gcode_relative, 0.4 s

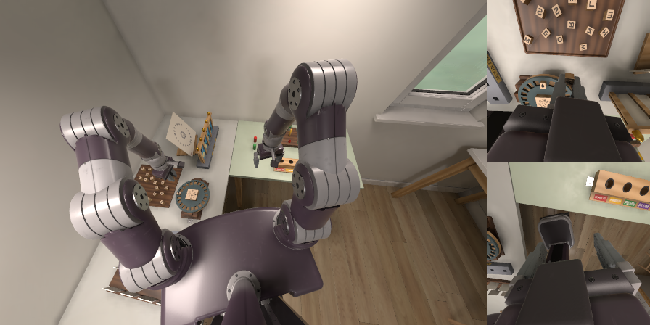R 357 -208 1008, 0 0 -100, 0 -100 0, 94. L 431 245 922, 1 0 -100, 89 -46 1, 16. Base. Camera 9 -16 1645, 50 -12 -86, -23 -97 0

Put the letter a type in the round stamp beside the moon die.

T2 G91 G1 X-49.9 Y-4.3 Z0.8 A0.0 B0.0 C-33.2 S0.0
